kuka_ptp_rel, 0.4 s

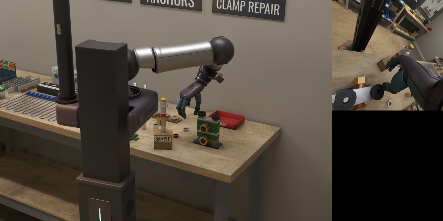R joints 57 85 65 79 133 -86 55, 465 -123 141, 0 0 -100, -71 70 0, 42, tips 9 20 124, 23 77 126, 6 77 125, -10 40 66, -22 39 60. Torso joints 843. Base. Camera -1503 -716 969, 88 31 -37, 34 -94 0

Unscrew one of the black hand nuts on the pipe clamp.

PTP_REL {A1 -0.18, A2 0.38, A3 -0.35, A4 -5.02, A5 -0.04, A6 -2.75, A7 -3.58}
GRIP(42.5)
SET_thumb({thumb_x 5.4, thumb_y -1.7, thumb_z 0.1})
SET_base({forward -0.3, left 0.0, turn_left -0.05})
